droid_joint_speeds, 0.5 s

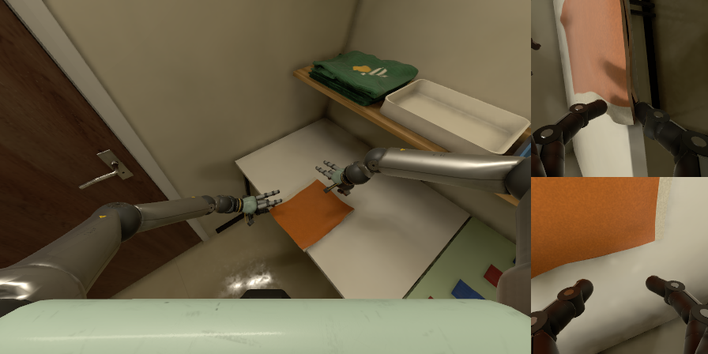R joints 82 51 -115 95 -39 -27 93, 609 -315 860, 44 -4 -90, 75 57 34, 52, tips 0 -36 145, 23 103 129, 0 34 146, -23 103 129. L joints 48 27 -100 63 -4 27 46, 540 -22 763, 17 -87 -46, -9 45 -89, 26, tips 0 24 145, 23 -100 131, 0 -20 146, -23 -100 131. Torso joints 825. Base. Head 0 53. Camera 130 -1 1543, 60 0 -80, 0 -100 0

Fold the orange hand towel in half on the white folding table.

[0.00, 0.00, 0.00, 0.00, 0.00, 0.00, 0.00, 0.59, 0.000, 0.000, 0.000, 0.000, 0.000, 0.000, 0.000, 0.000, 0.000, 0.000, 0.000, 0.000, 0.00, 0.01, 0.00, 0.00, 0.00, 0.01, 0.00, 0.91, 0.000, -0.010, 0.000, 0.000, 0.000, 0.000, 0.000, 0.015, 0.000, 0.000, 0.000, 0.000, 0.000, 0.000, 0.000, 0.000, 0.00, 0.00]
